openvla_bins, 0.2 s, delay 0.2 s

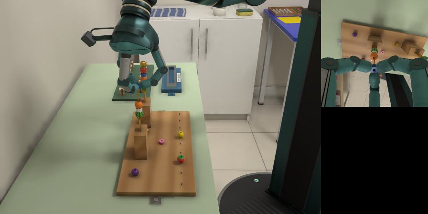R -50 -39 704, 3 87 49, 38 -47 80, 11, tips 0 -14 136, 12 7 135, -12 7 136. Base. Camera 504, -3 -87 -49

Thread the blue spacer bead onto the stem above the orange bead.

128 133 131 128 128 128 0 128 128 128 128 128 128 128 128 128 128 128 128
